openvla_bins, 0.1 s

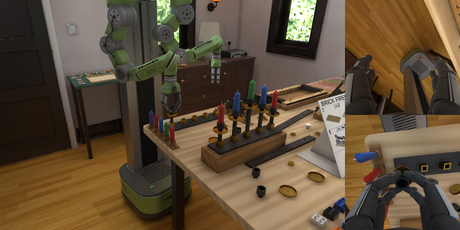R -6 -31 1296, 2 92 40, 90 -19 39, 1, tips 19 -8 145, 18 9 145, -18 7 146, -18 -6 146. L 304 -254 1765, 2 92 40, -13 39 -91, 126, tips 18 74 147, 18 -74 147, -18 -74 147, -18 74 147. Base. Camera 599, -2 -92 -40

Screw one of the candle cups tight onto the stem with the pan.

128 128 128 129 168 145 0 128 128 128 128 128 128 128 128 128 128 128 128 128 128 128 128 128 128 255 128 128 128 128 128 128 128 128 128 128 128 128 128 128 128
